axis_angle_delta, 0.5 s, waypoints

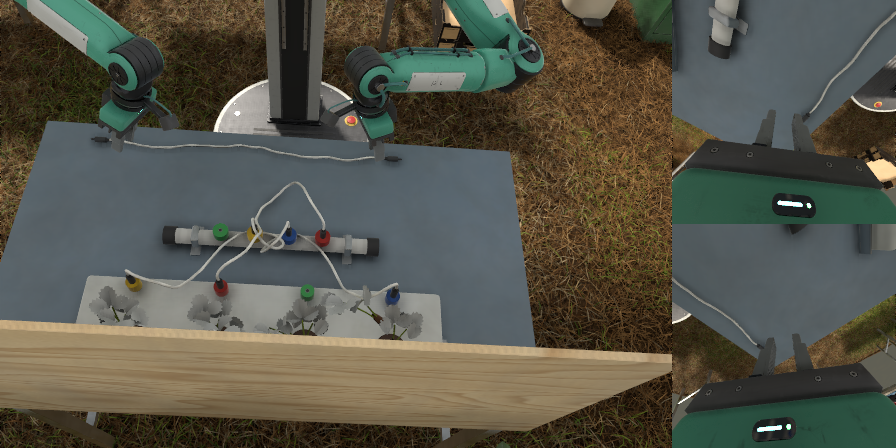R 588 -298 172, 9 -32 -94, 91 -35 21, 25. L 545 208 133, 12 20 -97, -93 -32 -17, 25. Base. Camera 1253 77 1122, -47 5 -88, -3 100 7

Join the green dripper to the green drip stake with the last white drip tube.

right position: -11.2 -10.0 -10.0; rotation: -0.74 0.47 0.47 35.4
left position: -6.6 3.9 -6.4; rotation: 0.76 0.43 -0.48 31.3
base: 0.0 0.0 0.0
